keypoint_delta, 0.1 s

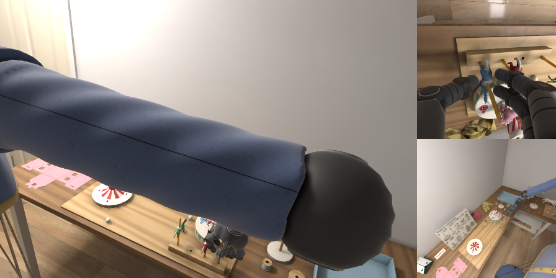R 123 776 706, -10 92 37, -86 -27 43, 25, tips 0 -25 177, 15 23 179, -15 23 178. Base. Camera 1645, 4 45 89, 100 -10 0

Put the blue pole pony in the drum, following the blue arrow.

R500507500501499500501499500i500500500m500500500 B500500500
